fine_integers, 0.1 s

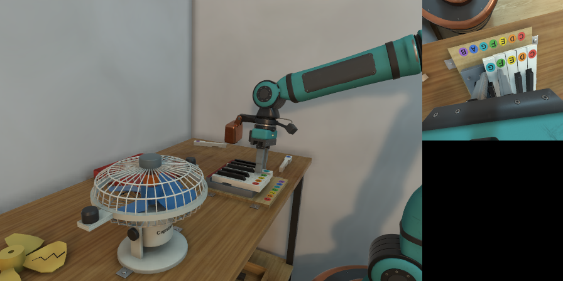R 460 -35 58, 3 19 -98, 18 97 19, 23. Camera 344 803 373, 30 -91 -27, -95 -32 2
45994,-3502,5808,2789,31064,3024,2273

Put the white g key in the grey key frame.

45944,-3557,5807,2773,30998,2974,3273
